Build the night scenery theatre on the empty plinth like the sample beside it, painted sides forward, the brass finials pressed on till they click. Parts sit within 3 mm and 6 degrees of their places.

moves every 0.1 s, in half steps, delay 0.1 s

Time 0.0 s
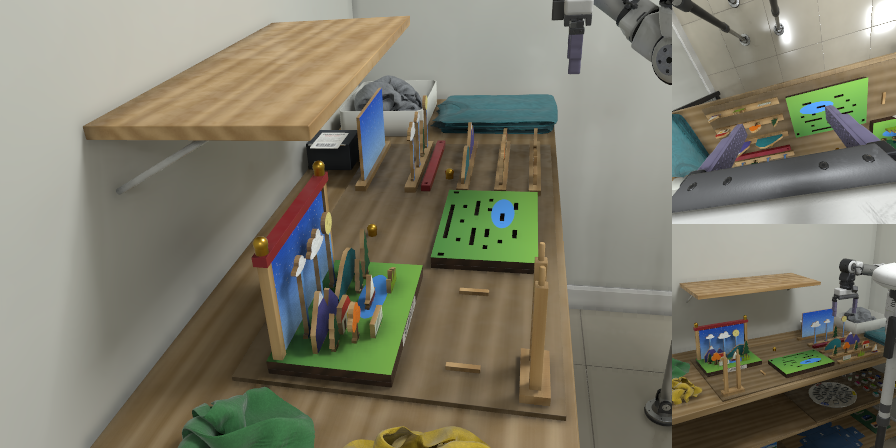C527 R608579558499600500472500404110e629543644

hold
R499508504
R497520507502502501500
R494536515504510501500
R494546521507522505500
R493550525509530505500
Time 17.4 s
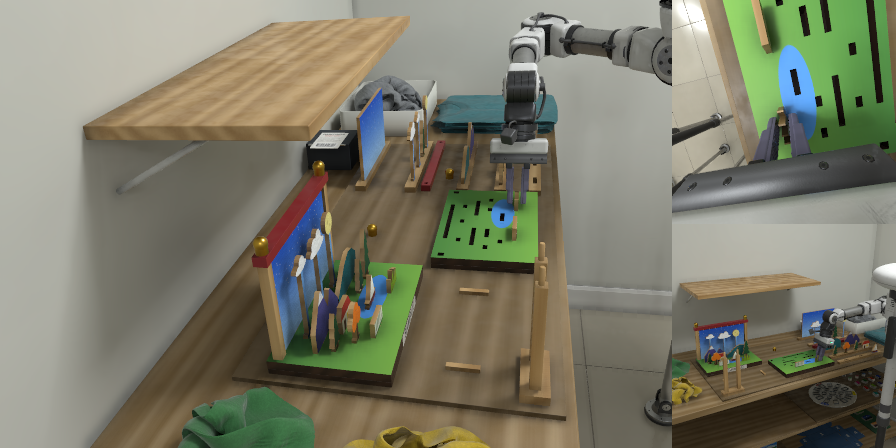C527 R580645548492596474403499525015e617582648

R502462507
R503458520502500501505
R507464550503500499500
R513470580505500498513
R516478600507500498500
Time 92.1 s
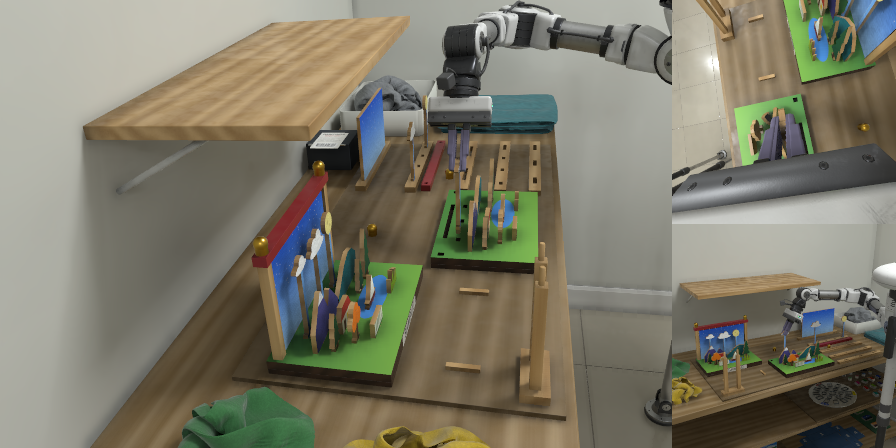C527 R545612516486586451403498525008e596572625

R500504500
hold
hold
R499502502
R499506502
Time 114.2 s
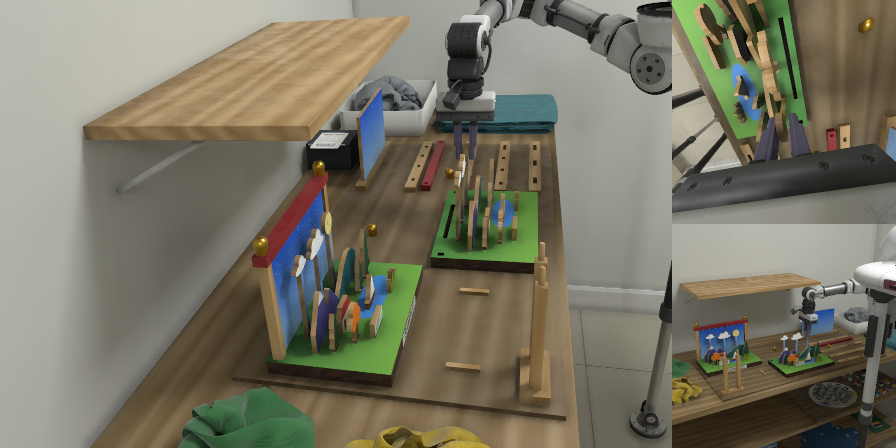C527 R555620553498600499403499525015e602555631

R501442509e512484502
R500422522500500500504e514504514
R502420546498500499500e529510526
R504428568496500500513e551504536
R506440586493500502500
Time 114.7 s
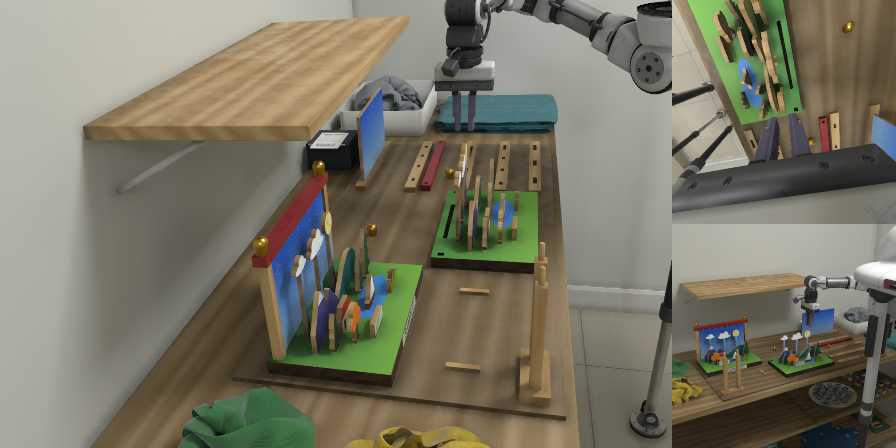C527 R555602560498600498403499525015e610555637

R505452594493500502500
R501464599493500502500
R497472599493500502500
R492476600493500502500
R486480599493500502500e551504519
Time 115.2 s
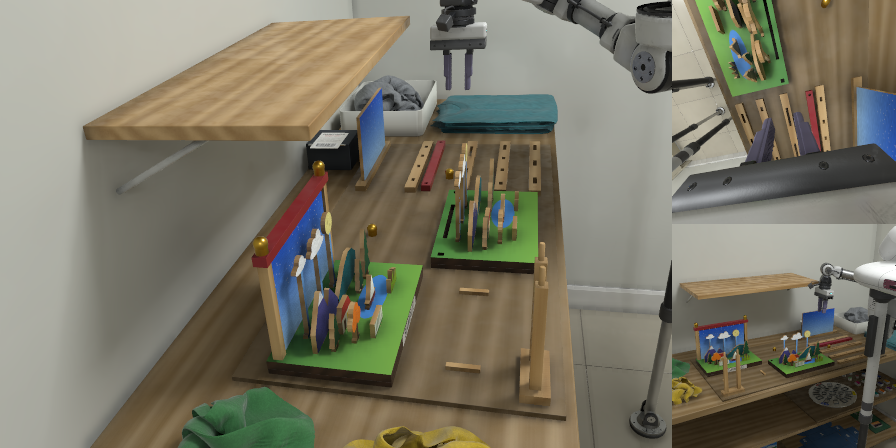C527 R555591586496600491403499525028e627559647

R475486600493500502500e541488509
R463490597493500502500e521498506
R449492590492500503500e493510502
R437496581492500503500
R426500572493500502500
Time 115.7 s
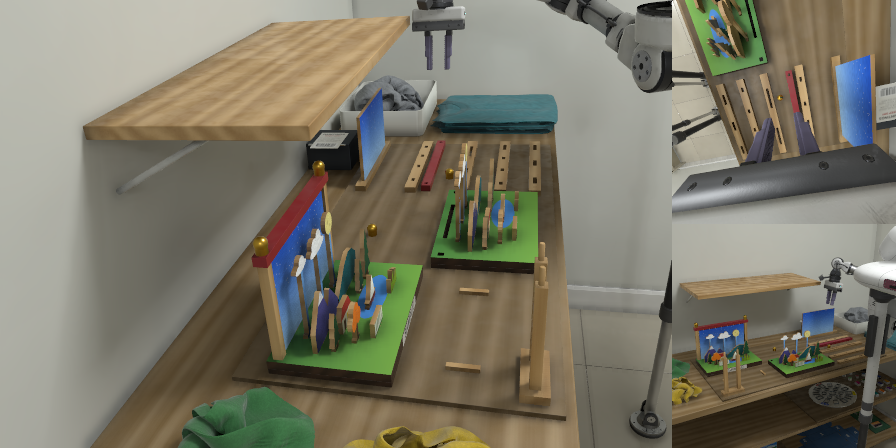C527 R546587612494598483403498525028e630560648

R418504565493500502500
R412508559495500502500
R407512553495500502500
R408520546495500502500
R412528542
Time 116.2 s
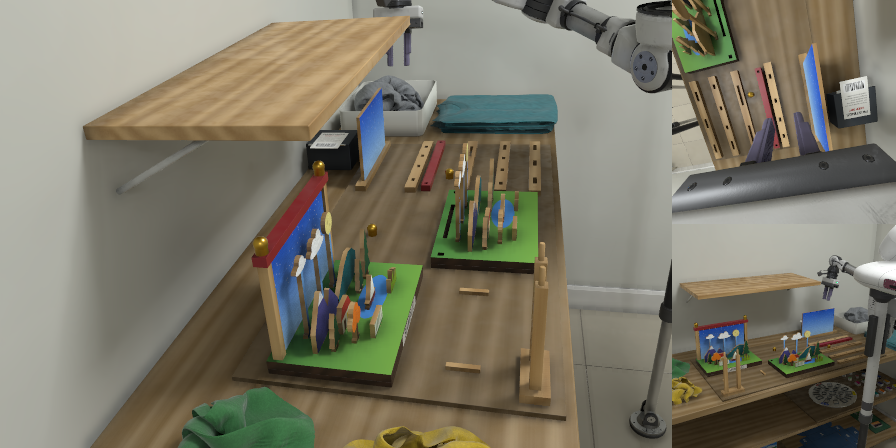C527 R523588629493597476403499525028e610563640

R431538530499502502500
R455548517
R478558509
R491562501
R498550499
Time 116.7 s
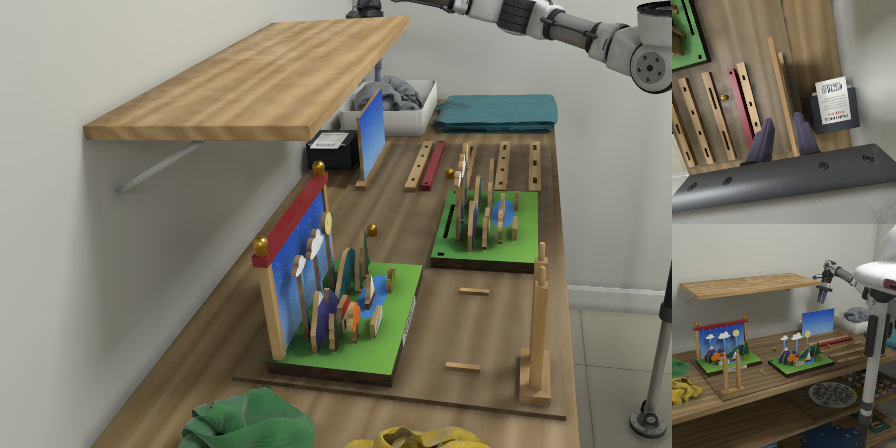C527 R510601636492597475403499525028e601569635

R500532500
R501514498
hold
hold
hold
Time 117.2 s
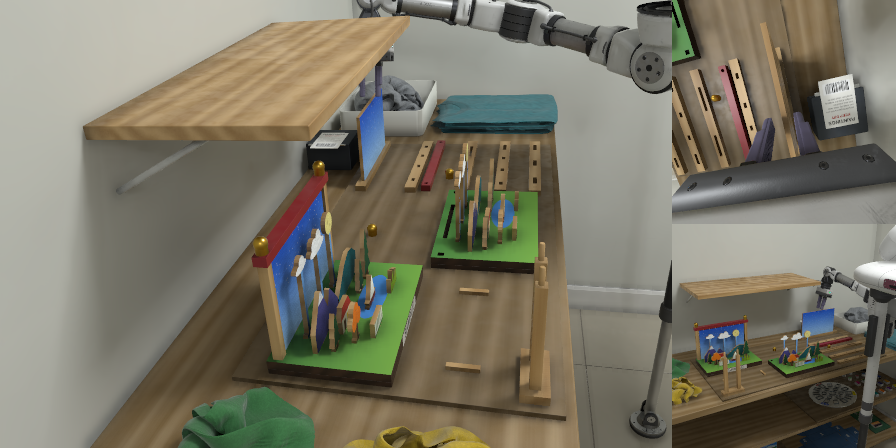C527 R510607636492597476403498525028e602571636

R499516502
R499532502
R499540502500498500500
R498536499499498502489
R500526500
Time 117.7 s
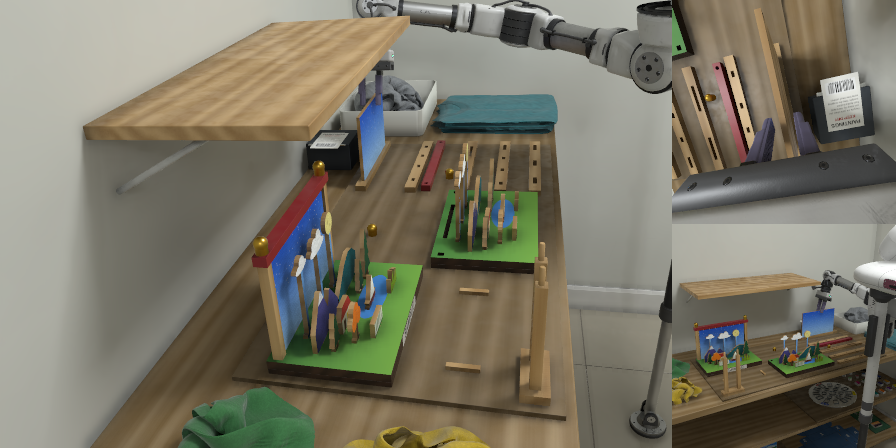C527 R509614636491597475403498525028e602575637

R502512501
R500504500
hold
hold
hold
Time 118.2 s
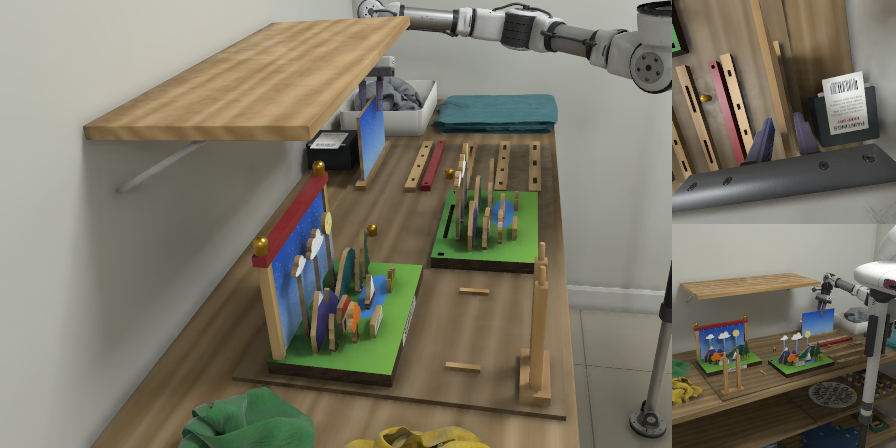C527 R509616636491596475403498525020e603576637

R500500500500500500480
hold
hold
hold
R500498500
R500486500
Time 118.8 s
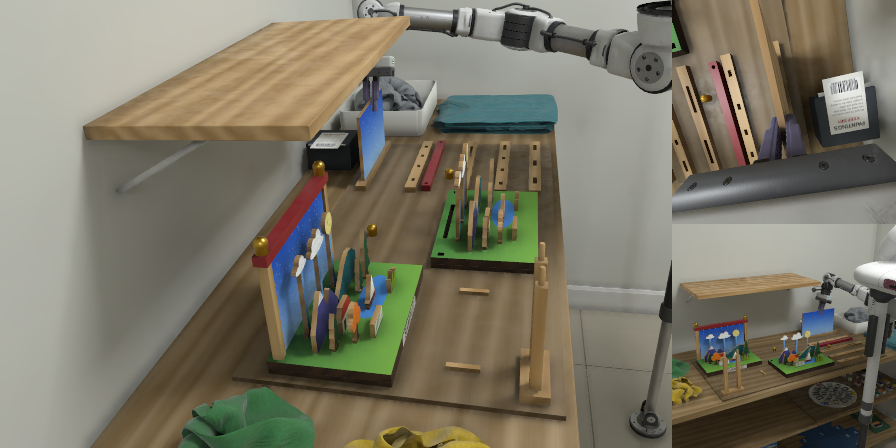C527 R509616636492596475403498525008e603576637

R500472500
R500458500
R507454498
R531466492
R557480485
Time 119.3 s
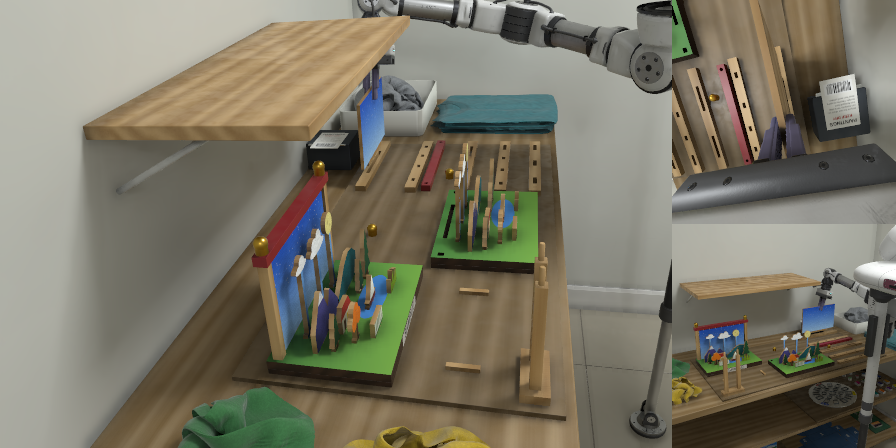C527 R512607635491597475403497525008e605572638

R581488479
R595490474
R601492470
R601494465
R597494458
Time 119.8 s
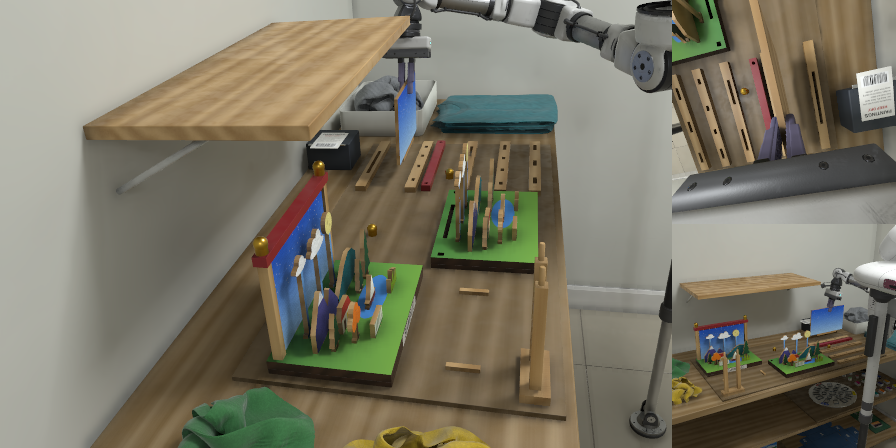C527 R537605628491597476403497525008e630573650

R592496449
R580496436
R566496422
R543496409
R521498399
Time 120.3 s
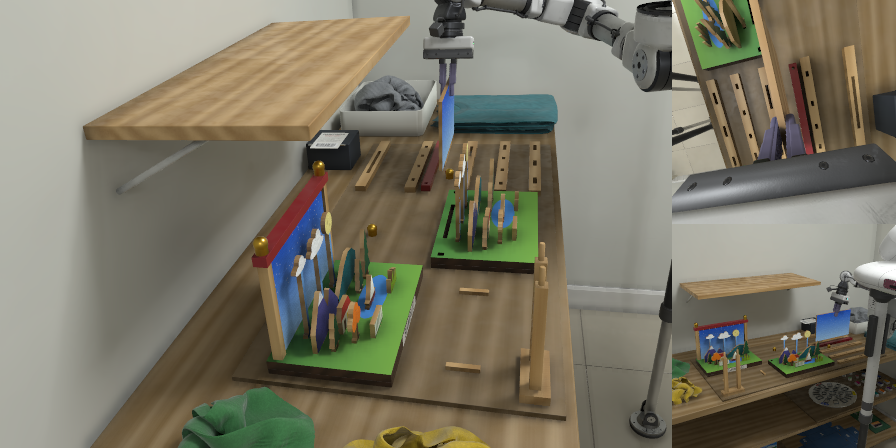C527 R556605609492597475403498525008e644573654

R503498394
R493498395
R486498396
R481500397
R479500398
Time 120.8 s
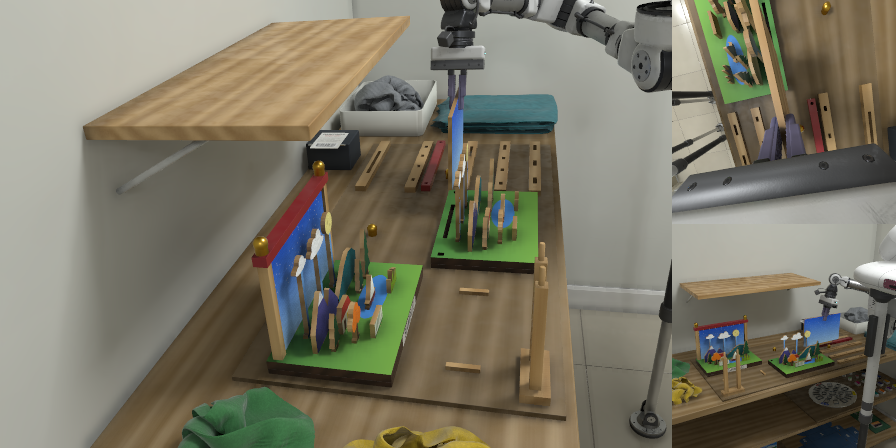C527 R555605580492596475403498525008e630569650

R476500399
R476500399
R475502401500500500500
R475502403
R475504407
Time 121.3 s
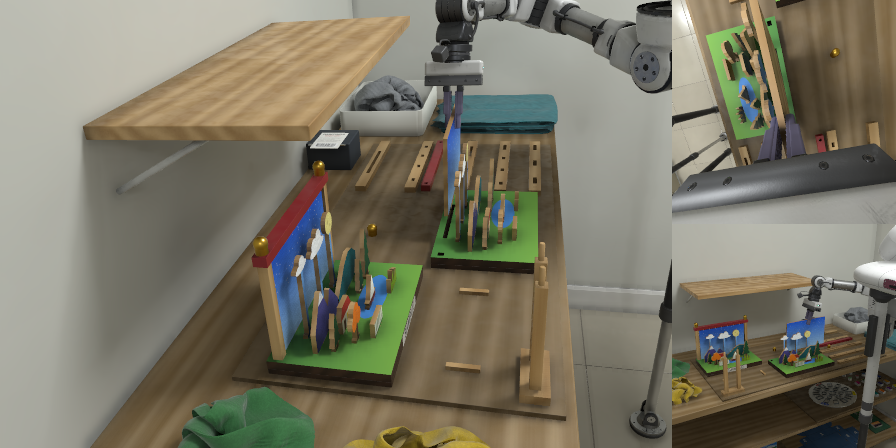C527 R548606553492596475403499525008e608563639

R480506422
R485508443
R490510469
R498514489
R501510498
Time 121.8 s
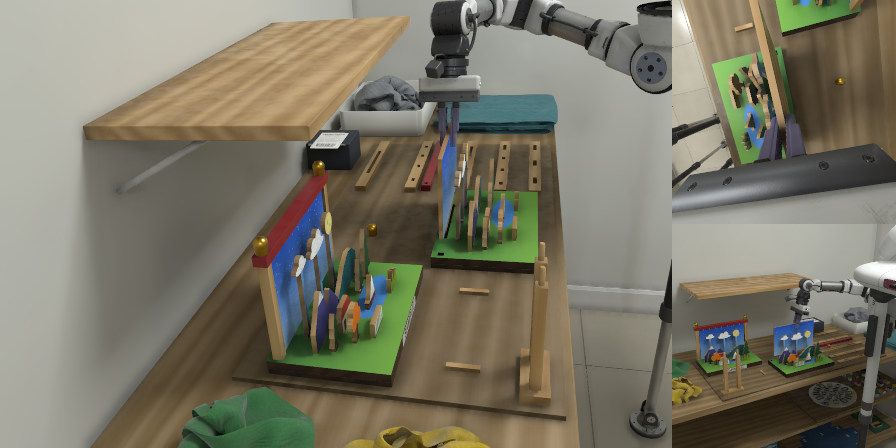C527 R545609539492596475403498525008e598562631

hold
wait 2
R501502503
R501508503498502499500
R499508502
R500506500
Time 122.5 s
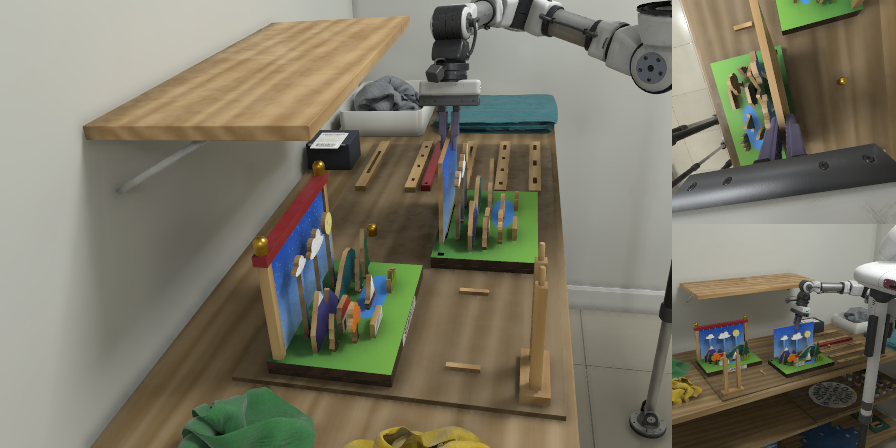C527 R545611540492596474403499525008e598564631

R500506500
R500508500
R500512500
R500514500
R500508500
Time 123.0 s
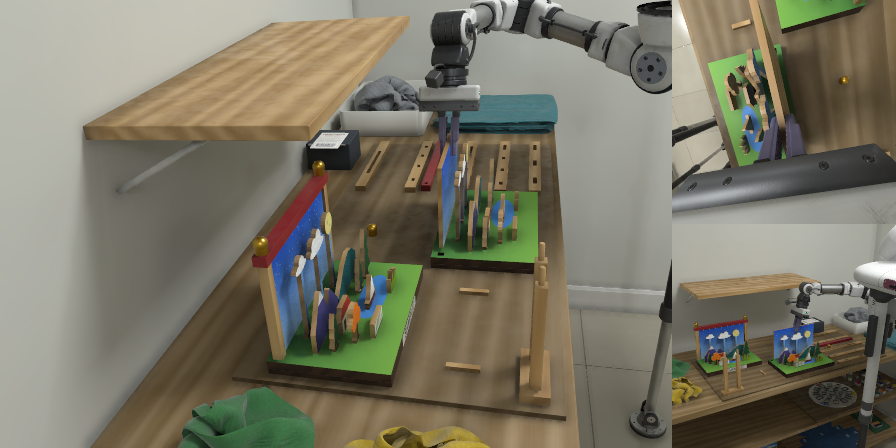C527 R545614540492596474403499525008e598565632

hold
hold
R500500500500500500510
R500500500500500500508
hold
hold
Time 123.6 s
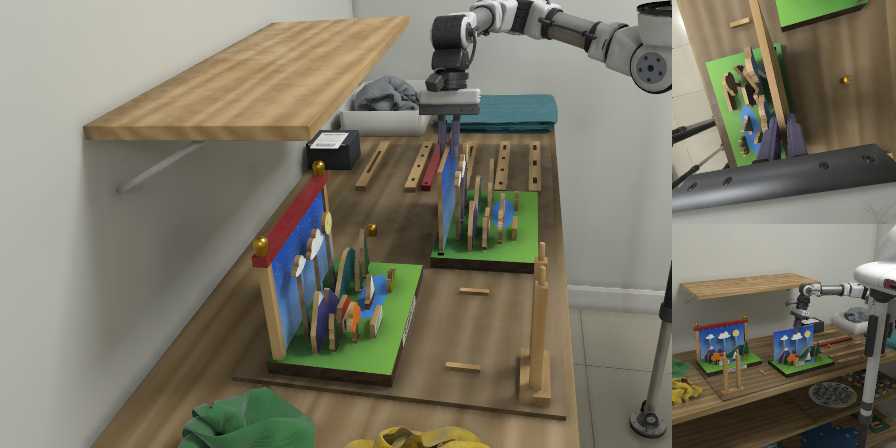C527 R545614540492596474403499525018e598565632

R500494500
R500480500
R501464496
R502452488
R505452465503500499508
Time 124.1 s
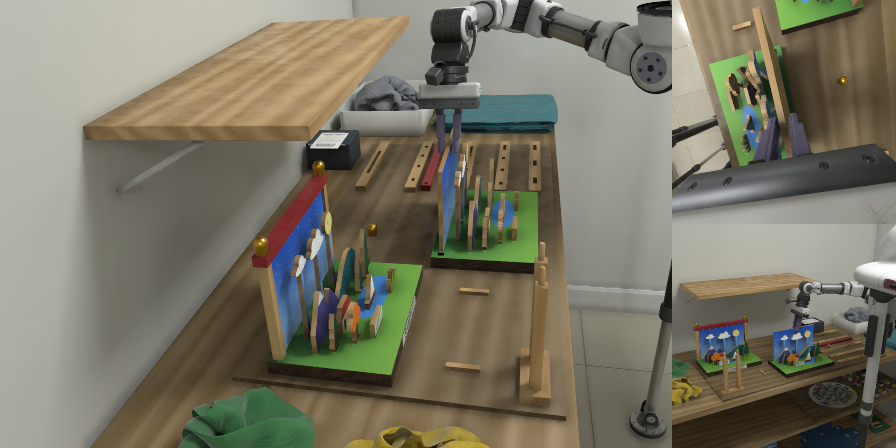C527 R545609539492596474403499526016e598562630

R508458433
R510468410504500500520
R513476402505500498500
R514480401507500498500e444484417
R515486399507500498500e442498410
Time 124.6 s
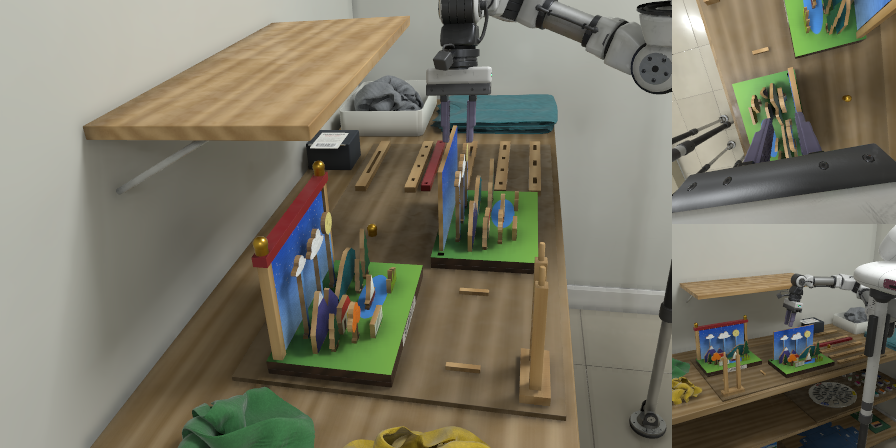C527 R548599518493597478403499525036e585553612

R513490398507500498500e449492404
R513490398507500498500e457488398
R515492399509500499500e457506394
R515494399509500499500e462510390
R513496398508500497500
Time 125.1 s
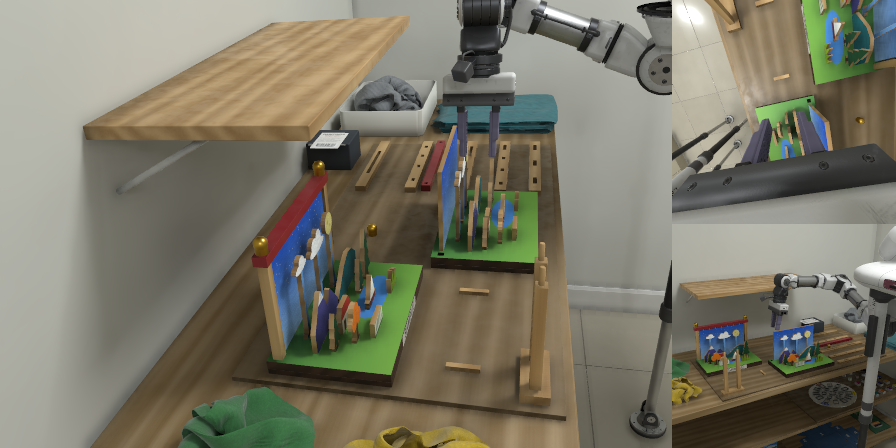C527 R552596490495599485403499525036e573553584

R513498398509500499500
R514498396509500499500
R515500397507498498500
R515502399507498498500
R513502398507500498500
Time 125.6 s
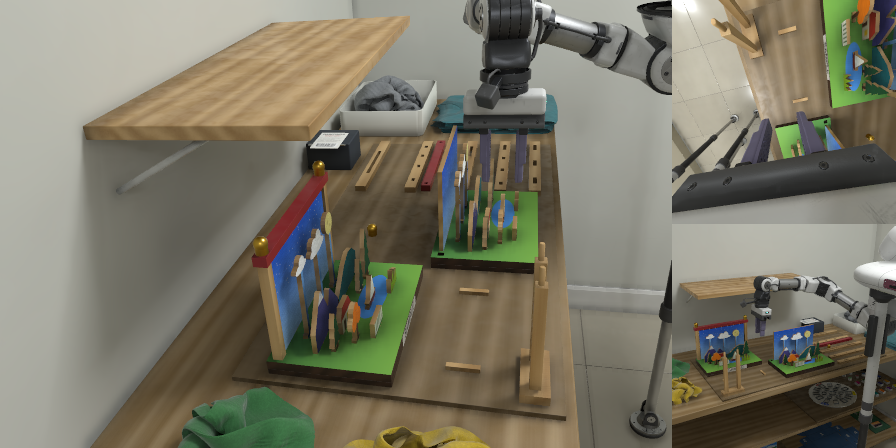C527 R556596462497600493403499525036e572552551

R513502398506500500500
R512506400504500500500
R513510409503500499500
R511512425502500501500
R506514449
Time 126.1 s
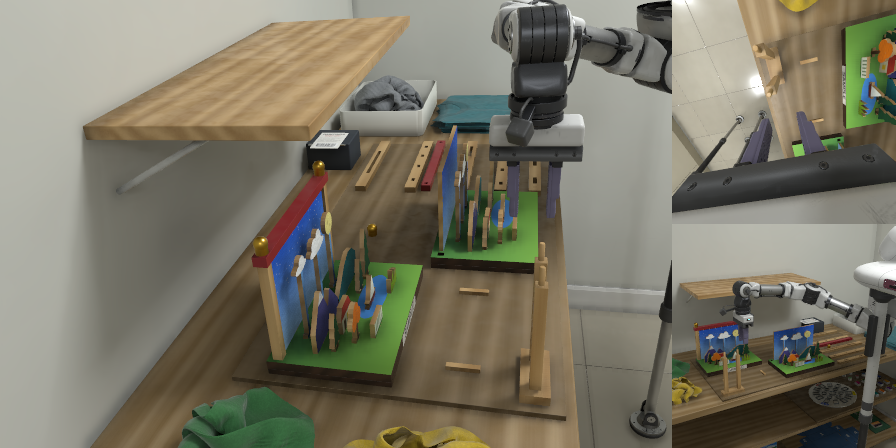C527 R560597436499600498403500525036e582555522

R501516475
R498514493
R498508499
R500502500
hold
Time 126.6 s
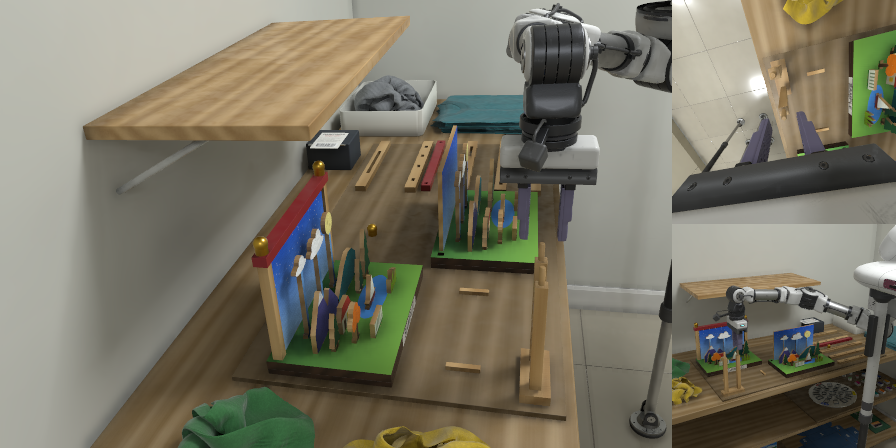C527 R560600431498600498403499525036e583557518

hold
R500526500
R500554500
R500566500
R500560500500500500489
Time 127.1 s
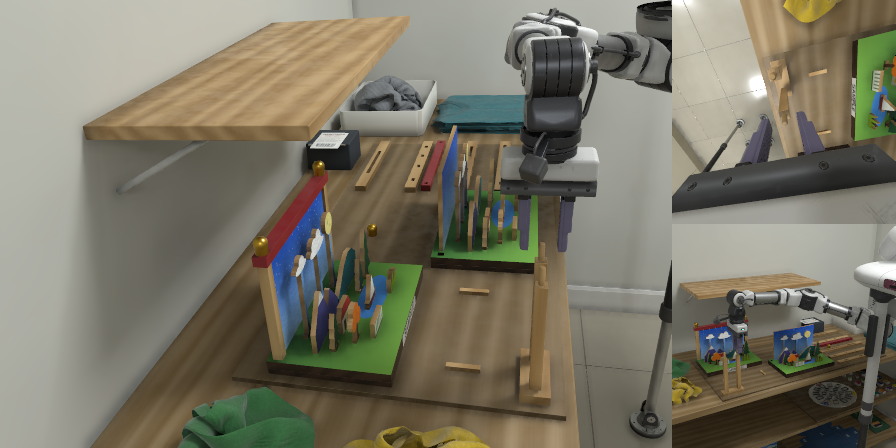C527 R560607430498600498403499525036e581561519

R500542500
R500522500
R500508500
hold
hold
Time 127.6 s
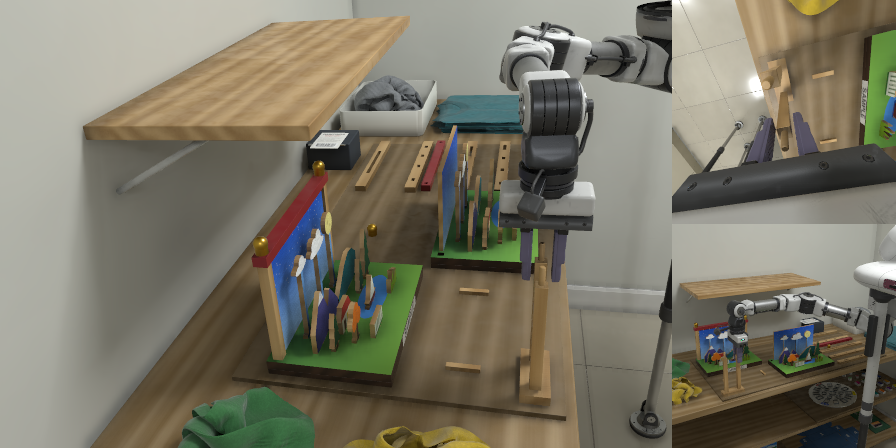C527 R560615430498600498403499525025e580564520

R500500500500500500475
hold
hold
hold
R500496500
R500484500
